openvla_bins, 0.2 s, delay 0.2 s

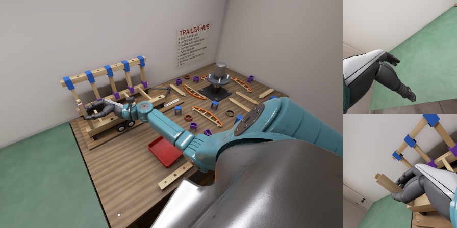R -324 0 591, -80 39 -45, -59 -54 60, 20, tips 15 26 124, 22 60 125, 4 61 125. L -563 332 117, 0 73 69, 81 40 -42, 96, tips 15 12 123, 21 -106 124, 4 -106 125. Base. Head -54 44. Camera 564, 0 -72 -69

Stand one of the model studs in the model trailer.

128 129 129 128 128 128 12 128 128 128 128 128 128 128 128 128 128 128 128 128 128 128 255 128 128 128 128 128 128 128 128 128 128 128 128 128 128
